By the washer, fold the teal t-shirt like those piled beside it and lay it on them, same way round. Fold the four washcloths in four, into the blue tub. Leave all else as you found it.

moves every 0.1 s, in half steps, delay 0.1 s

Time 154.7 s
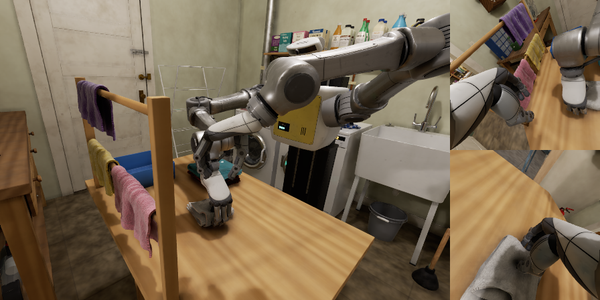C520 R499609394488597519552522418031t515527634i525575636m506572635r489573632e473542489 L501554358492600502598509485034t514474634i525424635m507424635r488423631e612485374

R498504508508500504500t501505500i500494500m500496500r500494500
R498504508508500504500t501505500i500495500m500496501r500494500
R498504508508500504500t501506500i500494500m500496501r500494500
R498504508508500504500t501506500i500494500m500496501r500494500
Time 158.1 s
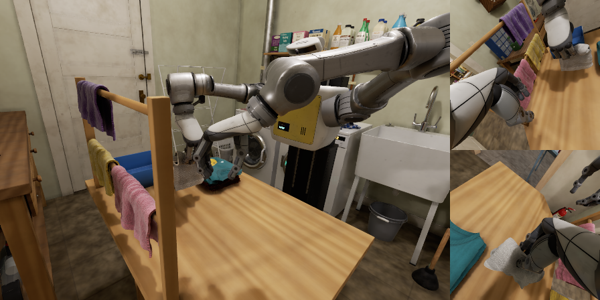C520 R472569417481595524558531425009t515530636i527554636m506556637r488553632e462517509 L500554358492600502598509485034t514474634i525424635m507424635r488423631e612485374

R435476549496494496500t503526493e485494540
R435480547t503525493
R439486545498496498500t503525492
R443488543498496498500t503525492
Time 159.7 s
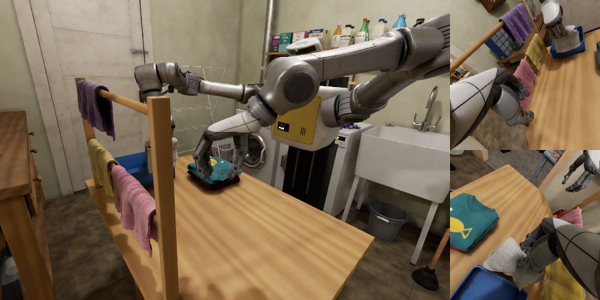C520 R448564434483597520563526427009t515531636i527554636m506556637r488553632e457518525 L500554358492600502598509485034t514474634i525424635m507424635r488423631e612485374

Rt503525493
Rt503525492
Rt503525492
Rt503525492
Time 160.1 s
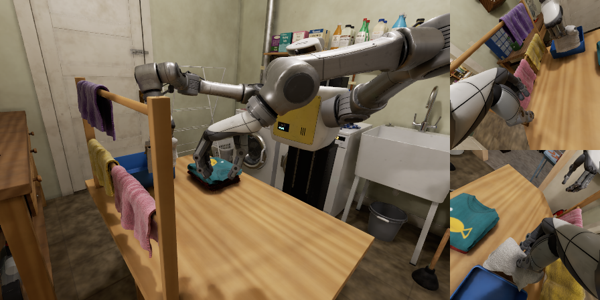C520 R447564434483597520563526427009t515531636i527554636m506556637r488553632e457518525 L500554358492600502598509485034t514474634i525424635m507424635r488423631e612485374

Rt503525492
Rt503525493
Rt503525493
Rt503525493
Rt503525492
Rt503525492
R500498504t503525492
R492498510t503525492
R482496518t503525493
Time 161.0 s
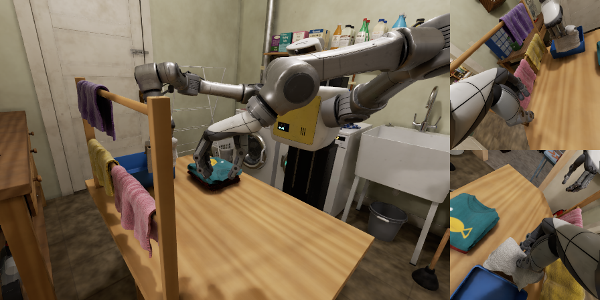C520 R447564434483597520563526427009t515531635i527554636m506556637r488553632e457518525 L500554358492600502598509485034t514474634i525424635m507424635r488423631e612485374

R475494523t503525493
R473494527t503525493e498498510
R471496529t503525492e498496512
R467496529t503525492
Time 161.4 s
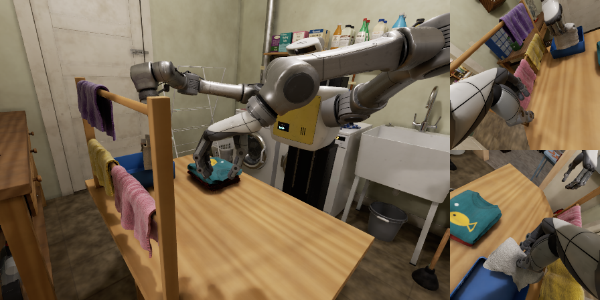C520 R441563440483597519563526427009t515531636i527554636m506556637r488553632e456517529 L500553358492600502598509485034t514474634i525424635m507424635r488423631e612485374

R467496531t503525492
R465496533t503525492
R463496537498498500500t503525493
R463496537t503525493
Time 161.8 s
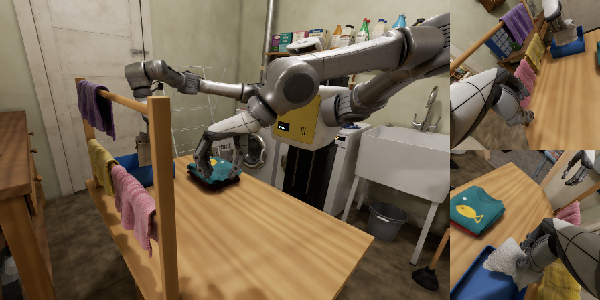C520 R434563445483597519564525427009t515531635i527554636m506556637r488553632e456517532 L500554358492600502598509485034t514474634i525424635m507424635r488423631e612485374

R463498539500500500500t503525493
R463498539t503525492
R463498539t503525492e500498508
R463498541t503525492e500496508
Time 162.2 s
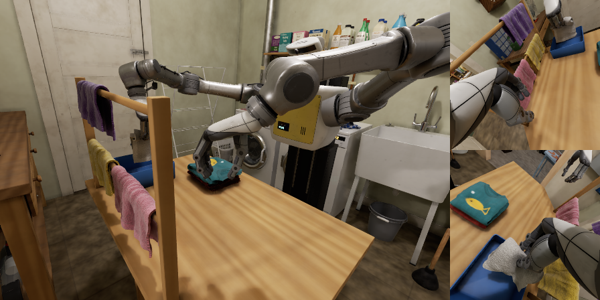C520 R424563455484597518564525427008t515531636i527554636m506556637r488553632e455518538 L500554358492600502598509485034t514474634i525424635m507424635r488423631e612485374

R461500545498500498500t503525492
R461506547t503525493
R459518549498500498500t503525493
R459530549t503525492
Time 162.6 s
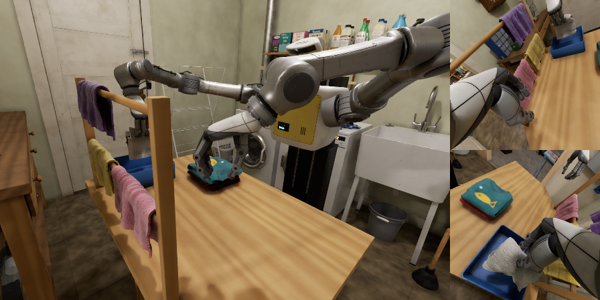C520 R416565465485597517564523426009t515531636i527555636m506556637r488553632e455519543 L500553358492600502598509485034t514474634i525424635m507424635r488423631e612485374

R467540541498498498500t503525492
R477544530498498498500t503525492
R490550514498500498500t503525492
R500556504498500498500t503525492e500528496
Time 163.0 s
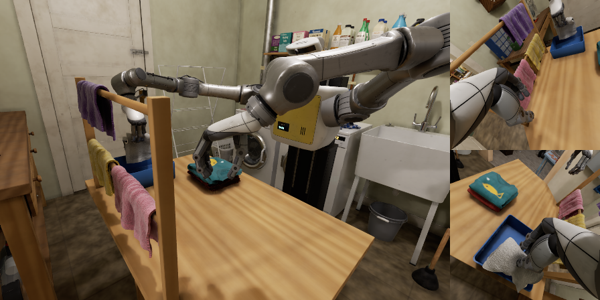C520 R410575471487598515565520426008t515531635i527555636m506556637r488553632e454524545 L500554358492600502598509485034t514474634i525424635m507424635r488423631e612485374

R504562500496500498500t503525492e498526494
R504562500496500498500t503525492
R506554498496500498500t503525492
R510544492496498498500t503525492
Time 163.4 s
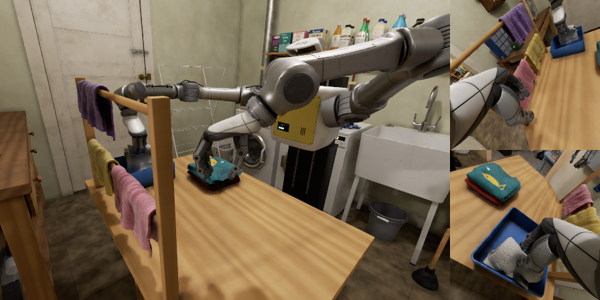C520 R410587471488598514565518426008t515531635i527555636m506556637r488553632e454529546 L500554358492600502598509485034t514474634i525424635m507424635r488423631e612485374

R522540480496498498500t503525492
R531534471496500496500t503525493
R531530469494500496500t503525493
R529528473494500494500t503525493
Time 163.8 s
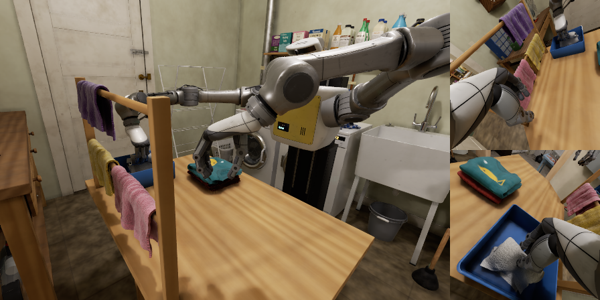C520 R414596466491599511565514426008t515531635i527555636m506557637r488553632e454534545 L500554358492600502598509485034t514474634i525424635m507424635r488423631e612485374

R527528477494500494500t503525492
R522526478492500494500t503524492
R520522480492500494500t503524492
R518520484492500494500t503524493
